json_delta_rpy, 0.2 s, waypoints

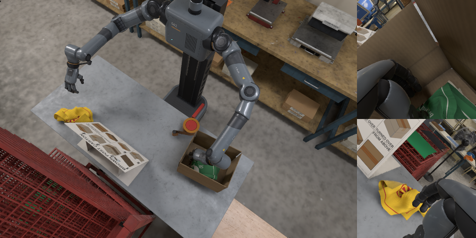R 632 -418 161, -1 0 -100, 97 24 -1, 55, tips 17 11 124, 27 82 125, 6 82 125, -16 83 121. L 541 428 92, 0 0 -100, -14 99 0, 36, tips 17 -20 123, 26 -72 124, 6 -73 125, -15 -72 121. Base. Camera 907 447 1299, -37 -19 -91, -58 81 7

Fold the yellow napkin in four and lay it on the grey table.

{"right": {"position": {"x": 0.0, "y": 0.1, "z": -0.2}, "rotation": {"roll": -0.1, "pitch": 0.0, "yaw": -0.1}, "grip": 0.58, "thumb": {"thumb_x": 0.0, "thumb_y": -0.5, "thumb_z": 0.0}, "index": {"index_x": -0.2, "index_y": 0.2, "index_z": 0.0}, "middle": {"middle_x": 0.0, "middle_y": 0.2, "middle_z": 0.0}, "ring": {"ring_x": -0.3, "ring_y": -0.2, "ring_z": 0.0}}, "left": {"position": {"x": -0.1, "y": 2.2, "z": 21.8}, "rotation": {"roll": -0.2, "pitch": 0.1, "yaw": 0.0}, "thumb": {"thumb_x": -0.1, "thumb_y": 0.5, "thumb_z": -0.2}, "index": {"index_x": -0.4, "index_y": 0.0, "index_z": 0.0}, "middle": {"middle_x": 0.0, "middle_y": -0.5, "middle_z": -0.8}, "ring": {"ring_x": 0.5, "ring_y": -0.1, "ring_z": 0.0}}}
